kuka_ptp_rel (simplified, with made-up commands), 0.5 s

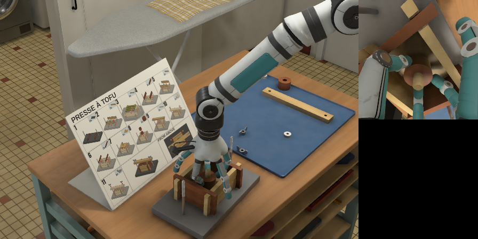R joints -35 61 74 0 45 129, 585 373 82, 0 -1 -100, -5 -100 1, 45, tips 0 -30 146, 89 -29 145, 18 25 147, -18 25 146, -90 -29 145. Torso joints 888. Base. Camera 15 1333 1086, 46 -67 -59, -82 -57 -1

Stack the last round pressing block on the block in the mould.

PTP_REL {A1 0.37, A2 -7.79, A3 3.17, A4 0.02, A5 4.60, A6 -0.39}
GRIP(57.9)
SET_thumb({thumb_x 0.0, thumb_y -4.4, thumb_z 0.1})
SET_index({index_x 18.9, index_y -5.8, index_z -13.1})
SET_middle({middle_x 2.9, middle_y 3.4, middle_z 0.1})
SET_ring({ring_x -2.2, ring_y 4.0, ring_z -0.3})
SET_little({little_x -18.9, little_y -5.8, little_z -13.6})
